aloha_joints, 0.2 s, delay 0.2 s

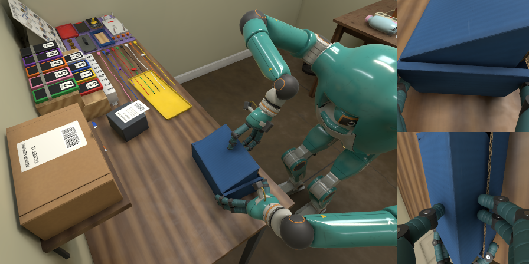R joints 145 49 -96 103 78 -74 -91, 602 -17 108, 59 0 -81, -81 1 -59, 42, tips 0 -32 146, 12 27 146, -12 27 146. L joints 111 61 -77 62 -32 66 -169, 657 96 47, -1 -83 -56, -100 1 0, 126, tips 0 79 143, 12 -80 143, -12 -77 145. Torso joints 316. Base. Camera 936 368 739, -29 -60 -75, -89 46 -2
[1.934, 1.056, -1.338, 1.088, -0.551, 1.153, -2.944, 1.00, 0.000, 0.079, 0.143, 0.012, -0.080, 0.143, -0.012, -0.077, 0.145, 2.537, 0.857, -1.669, 1.790, 1.364, -1.291, -1.597, 0.33, 0.000, -0.032, 0.146, 0.012, 0.027, 0.146, -0.012, 0.027, 0.146, 0.316, 0.000, 0.000, 0.000]

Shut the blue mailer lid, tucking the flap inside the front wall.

[1.934, 1.055, -1.338, 1.086, -0.552, 1.153, -2.944, 0.99, 0.000, 0.066, 0.148, 0.012, -0.071, 0.147, -0.012, -0.066, 0.148, 2.508, 0.858, -1.650, 1.806, 1.446, -1.304, -1.607, 0.38, 0.000, -0.034, 0.145, 0.012, 0.034, 0.146, -0.012, 0.034, 0.146, 0.316, 0.000, 0.000, 0.000]
